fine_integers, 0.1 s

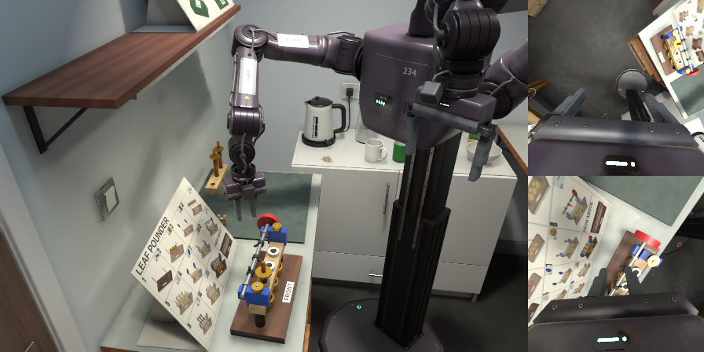R 511 -188 228, 0 0 -100, -95 32 0, 33. L 431 299 575, 0 0 -100, 0 -100 0, 110. Base. Camera 1044 599 930, -52 -68 -52, -78 63 -4
51068,-18830,22796,-18262,25532,34,3294,43146,29935,57530,31397,-2,-35,11000,0,0,0

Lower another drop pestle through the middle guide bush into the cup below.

49014,-23768,22939,-18601,25299,37,3294,43124,29951,57505,31395,-4,-35,11000,3,8,1
